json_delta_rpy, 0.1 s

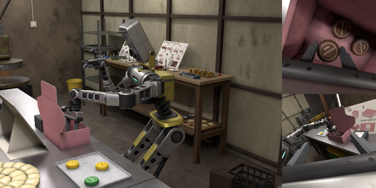R 338 -230 314, 39 92 -7, 90 -40 -16, 110. L 543 265 51, 20 12 -97, 51 -86 0, 57. Base. Camera 674 1996 703, -28 -93 -25, -96 29 0

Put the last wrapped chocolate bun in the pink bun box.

{"left": {"position": {"x": -1.0, "y": 0.2, "z": -6.3}, "grip": 0.49}}
